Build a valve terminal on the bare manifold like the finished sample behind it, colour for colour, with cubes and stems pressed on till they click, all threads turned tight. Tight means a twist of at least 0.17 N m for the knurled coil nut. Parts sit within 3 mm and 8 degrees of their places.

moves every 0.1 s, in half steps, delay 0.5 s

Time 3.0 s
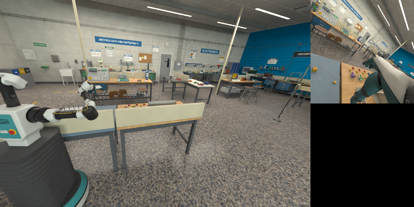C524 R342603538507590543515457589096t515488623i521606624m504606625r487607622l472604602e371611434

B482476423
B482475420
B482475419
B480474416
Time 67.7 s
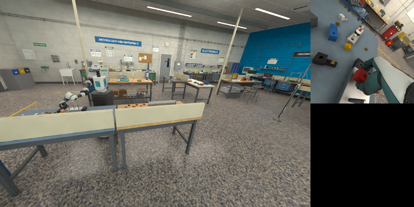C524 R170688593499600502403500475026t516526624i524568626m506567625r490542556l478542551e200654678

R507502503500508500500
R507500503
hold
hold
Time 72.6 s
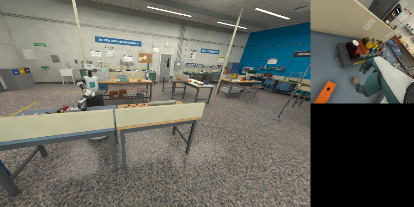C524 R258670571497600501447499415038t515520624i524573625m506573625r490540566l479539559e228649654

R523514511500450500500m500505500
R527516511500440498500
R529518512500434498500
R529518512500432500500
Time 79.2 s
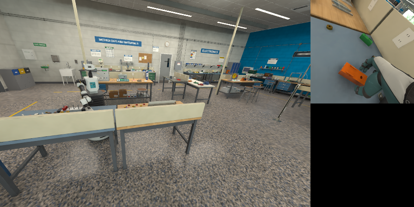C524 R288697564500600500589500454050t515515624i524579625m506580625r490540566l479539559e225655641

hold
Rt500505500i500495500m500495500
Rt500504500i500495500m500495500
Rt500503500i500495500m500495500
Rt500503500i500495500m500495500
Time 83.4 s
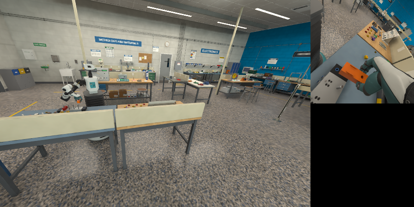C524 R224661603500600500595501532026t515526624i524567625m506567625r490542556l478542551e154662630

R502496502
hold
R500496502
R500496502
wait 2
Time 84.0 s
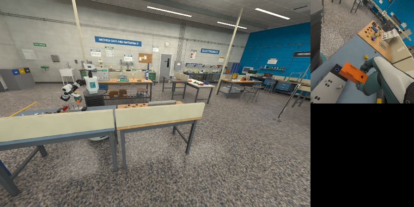C524 R224661603500600500595500532026t515526624i524567625m506567625r490542556l478542551e153662630

B497499500
B488495500
B479491500
B477490499
B484493499
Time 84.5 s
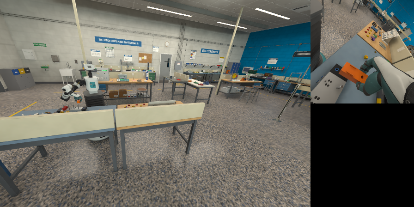C524 R224661602500600500595500532026t515526624i524567625m506567625r490542556l478542551e154662630

hold
hold
hold
hold
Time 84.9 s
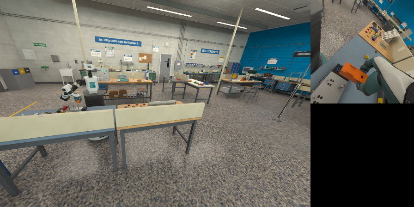C524 R221661604500600500595500532026t515526624i524567625m506567625r490542556l478542551e149661633

hold
hold
hold
hold
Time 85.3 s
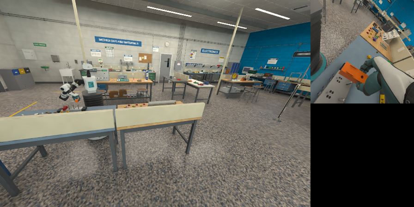C524 R213660608500600499595500531026t515526624i524567625m506567625r490542556l478542551e146662635

hold
hold
hold
hold
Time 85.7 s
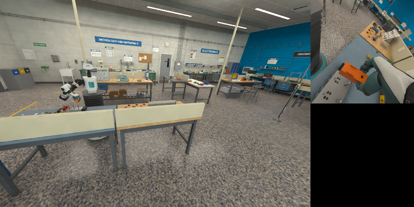C524 R215661607500600500595500532026t515526624i524567625m506567625r490542556l478542551e145662635

hold
hold
hold
R496514501502500502500
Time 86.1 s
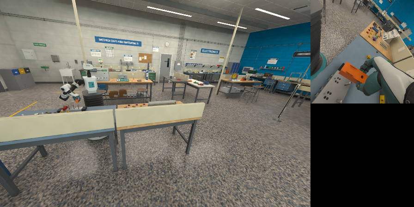C524 R215661607500600500595500532026t515526624i524567625m506567625r490542556l478542551e146662635

R492532500507500503500
R492538500509500502500
R494530501507500503500
R497522503
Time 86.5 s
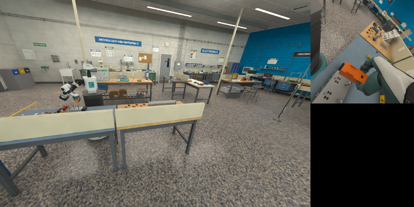C524 R215661607500600500595500532026t515526624i524567625m506567625r490542556l478542551e145662635

R498516502
R500512502
R501516504
R501530504
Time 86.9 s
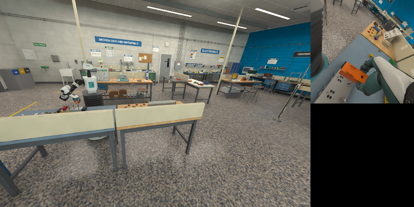C524 R214667606498600504595500532026t515526624i524567625m506567625r490542556l478542551e144663637

R500544502
R500546502
R501538504
R501526504
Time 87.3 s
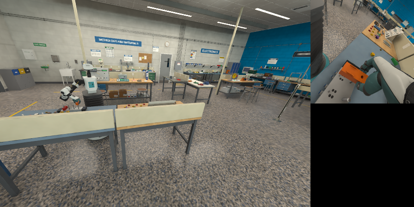C524 R213672606498600505595500531026t515526624i524567625m506567625r490542556l478542551e143665638

R500520502
R500514502
R500510502
R501508504500494500500
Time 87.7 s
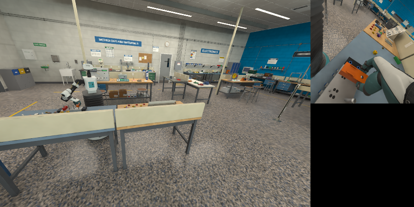C524 R213681606498600505595500531026t515526624i524567625m506567625r490542556l478542551e143669642

R501506504500488500500
R500504502500494500500
R500502502500506500500
R500500502500512500500
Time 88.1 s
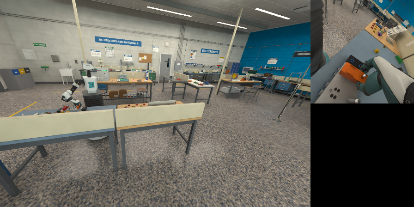C524 R213686606498600505595500532026t515526624i524567625m506567625r490542556l478542551e143672644

R500500502500514500500
R500500502500514500500
R500498502500512500500
R501498504498500500500
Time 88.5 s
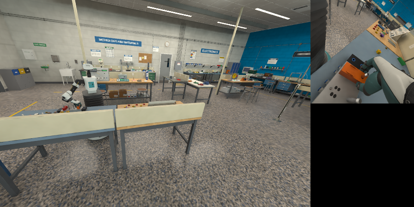C524 R213688606498600505594500535026t515526624i524566625m506567625r490542556l478542551e144673645

R500498502498488500500
R500498502500482500500
R500498502500482500500
R500500502500494500500
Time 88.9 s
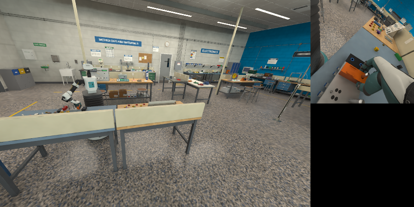C524 R213688606498600506597500526026t514526624i524566625m506567625r490542556l478542551e141673646

R501502504500506500500
R499500504500508500500
hold
R500500502
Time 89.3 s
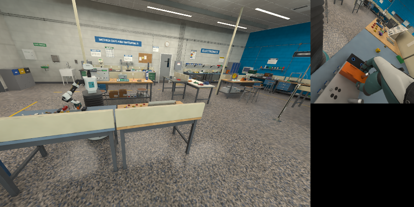C524 R213689606498600505594500534026t515526624i523567625m506566625r490542556l478542551e143673646

hold
hold
Rt501516496i499492498m500493497
Rt501500500i500499500m500499500
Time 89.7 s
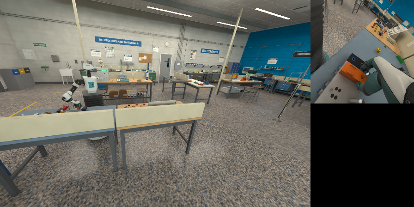C524 R213689606498600505595500532026t515526624i523567625m506566625r490542556l478542551e143673646

Rt500498500i500502500m500502500
Rt500496500i500504500m500504500
Rt500496500i500506500m500506500r500499502l500499501
Rr500497503l501497503
Rt500499500i500502500m500502500r500499506l500499504
Rr500499504l500499503
R500482502t500501500r500500503
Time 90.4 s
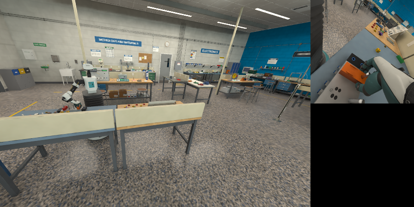C524 R213689606498600505595500532030t515523624i524568625m506568625r490542556l478542551e143673646

R500454502r500500502l500500503
R500426502500502500500r500500502
R498410500r500500502l501501503
R482426481500510500500r500500502l501500502
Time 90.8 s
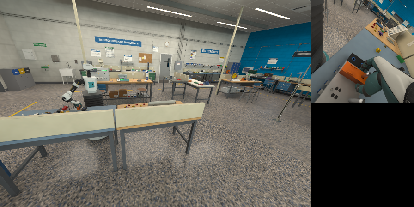C524 R213690606498600505595500532038t515520624i524573626m506573625r490540561l478540554e143673646

R454464448498522500500r500500502
R433496424498532500500l500499501
R423512416498534498500
R425516416498536498500
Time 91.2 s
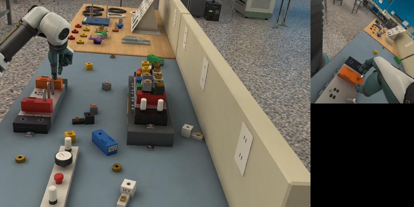C526 R419615537495600500493500600038t515521624i524573626m506573625r490540564l478540558e366605477

R563518407499536498500
R564516408498536496500
R565516406498536496500
R563518407498536496500
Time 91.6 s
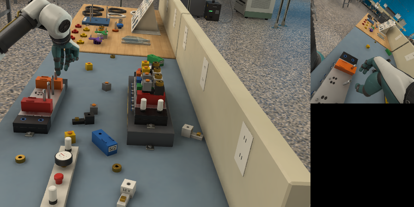C526 R428609524495600500509500600038t515521624i524573626m506573625r490540566l479539559e368593466

R563518407498536496500
R565516406498536496500
R565516406498536496500
R562516409497536499500
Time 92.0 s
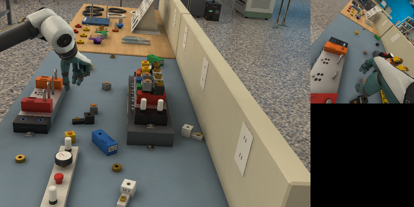C526 R440613507497600501532500595038t515521624i524573626m506573625r490540566l478539560e364583456

R562516412497536499500
R552514425496530497500
R539510443496522497500
R524504466497514499500
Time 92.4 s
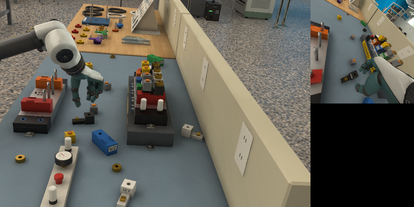C526 R456617485499600502558499582038t515521624i524573626m506573625r490540566l478539560e366582456

R508500489
hold
hold
hold
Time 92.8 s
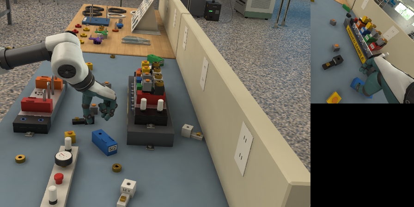C526 R467621469499600501574500568038t515521624i524573626m506573625r490540566l478539560e374584465

hold
hold
hold
R493494504
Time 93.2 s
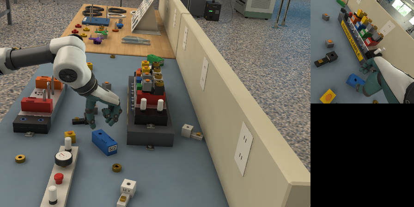C526 R471622464500600500578500563038t515521624i524573626m506573625r490540566l478539560e377583468

hold
hold
R496496502
hold
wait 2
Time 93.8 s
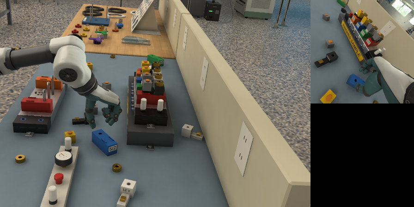C526 R471622465500600500578500563038t515521624i524573626m506573625r490540566l478539560e377583468

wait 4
R496496500
hold
hold
hold
R496520500t500494500i500506500m501506500
R496544497499502498500
R496552497
R497542499m500502500
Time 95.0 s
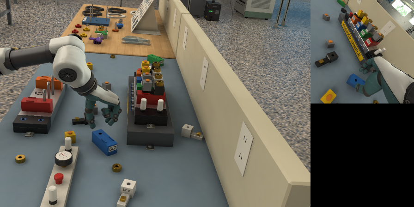C526 R471622464500600500578500563038t515521624i524573626m506573625r490540566l478539560e377583468

R496522502t500499500
hold
hold
hold
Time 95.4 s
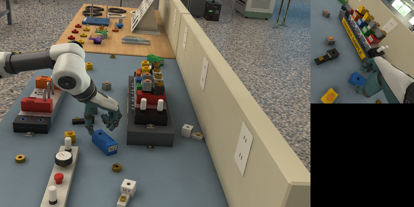C526 R471629464500600500578500562048t515516624i524579626m507578625r490540566l478539560e377584469

hold
Rt500505500i500495500m500495500
hold
Rt500505500i500495500m500495500
Rt500504500i500495500m500495500
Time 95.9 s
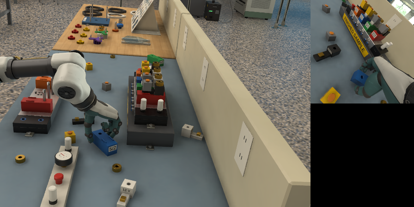C526 R471633464500600500578500562050t515515624i524579626m507580625r490540566l478539560e377586470

Rt500504500i500495500m500495500
Rt500504500i500495500m500495500
Rt500504500i500494500m500495500
Rt500504500i500494500m500495500
Rt499500500i500499500m499500500
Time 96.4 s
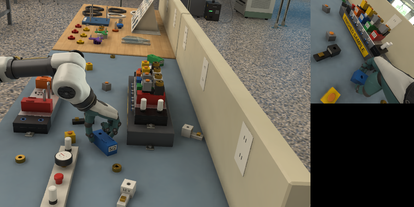C526 R471633464500600500578500562040t515519624i524574626m507575625r490540566l478539560e377586470

Rt501512497i499495498m500496498r500500499l501500499
Rt502524493i499490496m500491496r500500497l501500497
Rt503532489i498485495m500486494
Rt503530489r500500497l501500497
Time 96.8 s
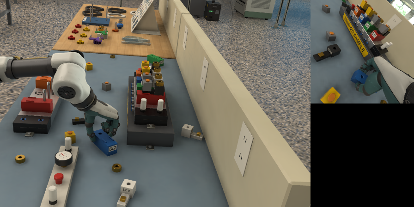C526 R471633464500600500578500562031t515523624i524569626m506569625r490540566l478539560e377586470

Ri498484495m499486494r500500497
Rr500500497l500500498
Rr500500497l500500498
hold
R495490503r500501497l500501498
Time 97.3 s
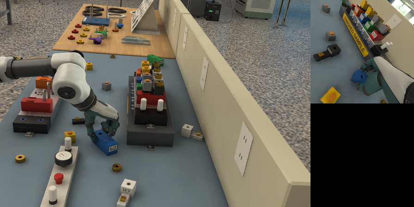C526 R471633464500600500578500562026t515526624i524567625m507567625r490540563l479539557e377586470

R495468507500502500500
R495444516500506500500
R494438543500518500500r499501499l500501499
R493444572500530500500
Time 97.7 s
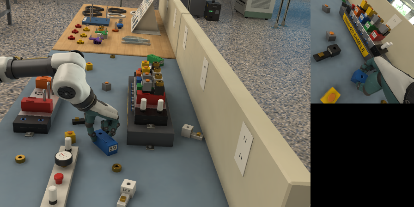C526 R471633464500600500578500562026t515526624i524567625m507567625r490540559l479539554e377586470

R493456595502536499500
R495464598502538499500r500502499l500501499
R497470597502538499500
R496472596500540500500
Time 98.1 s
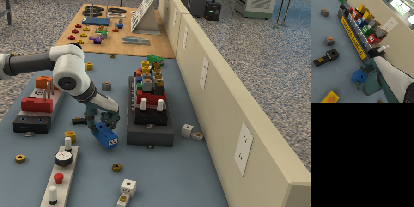C526 R471627466500600500580500560026t515526624i524567625m507567625r490541557l479540552e375586468

R495470598500540500500
R495468598500540500500
R495468598500538500500
R496470596500538500500
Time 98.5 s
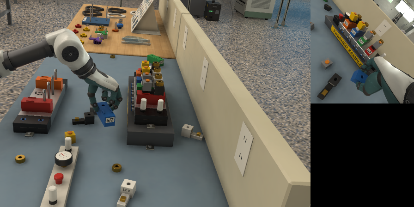C526 R470619485500600500593500538026t515526624i524567625m507567625r490542556l478542551e371591467

R495470598500538500500
R496470596498538501500
R495470598498540501500
R495470598498540501500
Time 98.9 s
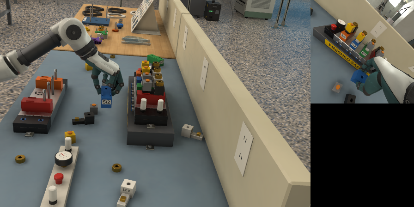C526 R469613504500600501600499510026t515526624i524567625m507567625r490543556l478542551e375602485

R496470596497538499500
R495470594497538499500
R495470594500538500500
R496470596500540500500
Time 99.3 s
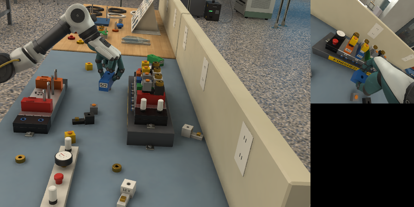C526 R469608524500600501598500482026t515526624i524567625m507567625r490543556l478542551e380606513

R495470594500538500500
R495472589500536500500
R495476572500528500500t504529489
R495482549500520500500
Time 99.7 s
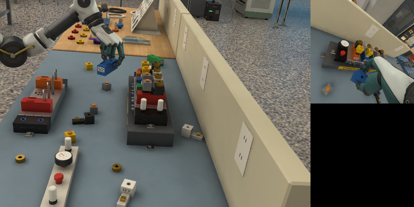C526 R468603544500600500590500456026t515526624i524567625m507567625r490543556l478542551e381600539

R496488524500510500500
hold
R496496502500500500500
hold
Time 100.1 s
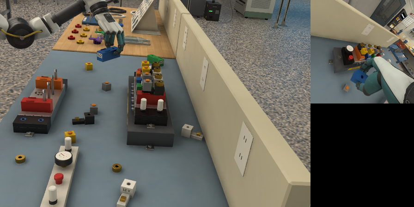C526 R468598563500600500575500434026t515526624i524567625m507567625r490543556l478542551e381588556

R496496502
hold
hold
R499496498
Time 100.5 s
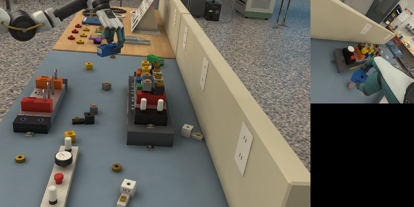C526 R467596568500600500570500429026t516526624i524567625m507567625r490543556l478542551e381582560

hold
R498496501
hold
hold
B500502497
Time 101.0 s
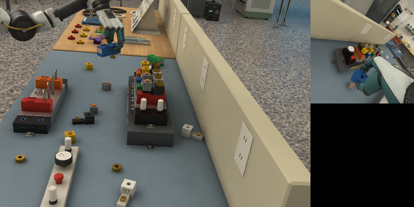C526 R467596568500600500570500429026t516526624i524567625m507567625r490543556l478542551e381582560

B499508489
B498517477
B497527464
B497536453
B497543444
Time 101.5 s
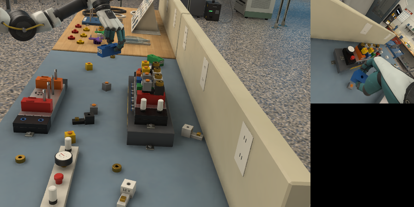C526 R468597568500600500570500429026t516526624i524567625m507567625r490543556l478542551e382582560

B497549435
B497553429
B497556424
B497557423
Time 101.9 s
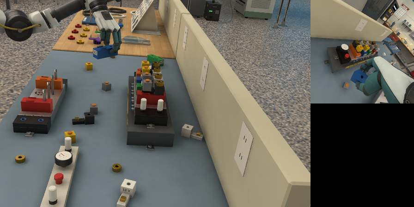C526 R464597561500600500564500423026t516526624i524567625m507567625r490543556l478542551e378582560

B497558423
B497556426
B498552430
B498547436
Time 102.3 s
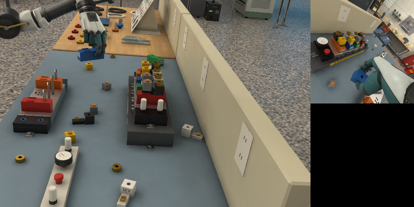C526 R452596547500600500548500412026t516526624i524567625m507567625r490543556l478542551e369582563

B497542444
B497534454
B498526465
B498517477
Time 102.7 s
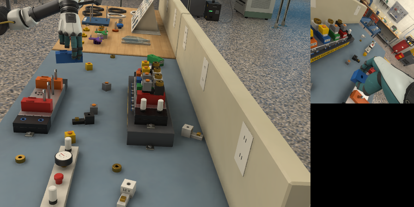C526 R435596534500600500526500404026t516526624i524567625m507567625r490543556l478542551e358582567

B499507490
hold
hold
hold
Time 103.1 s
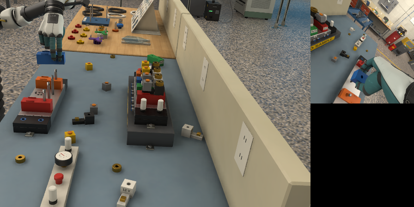C526 R423596526500600500510500401026t516526624i524567625m507567625r490543556l478542551e351582572

hold
hold
hold
hold
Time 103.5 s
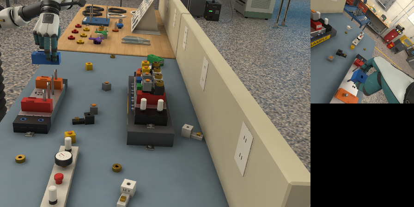C526 R420597525500600500508500400026t516526624i524567625m507567625r490543556l478542551e349582574

hold
hold
hold
hold
